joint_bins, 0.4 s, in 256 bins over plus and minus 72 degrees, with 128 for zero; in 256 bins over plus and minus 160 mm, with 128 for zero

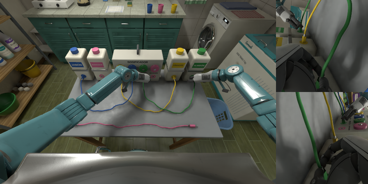R joints 40 43 -32 58 100 -58 -123, 573 -366 43, 60 0 -80, 0 100 0, 0, tips 21 36 105, 21 55 106, 7 45 64. L joints 46 6 -51 67 46 -43 -66, 573 -35 42, 60 -1 -80, 2 100 0, 0, tips 19 -36 105, 19 -55 107, 7 -44 66. Torso joints 385. Base. Head 0 56. Camera 108 0 579, 56 0 -83, 0 -100 0

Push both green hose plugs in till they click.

123 132 129 136 128 130 132 2 128 123 130 128 132 129 128 128 129 125 129 128 134 123 126 133 0 128 129 129 128 125 128 128 128 128 128 129 128 128 128 128
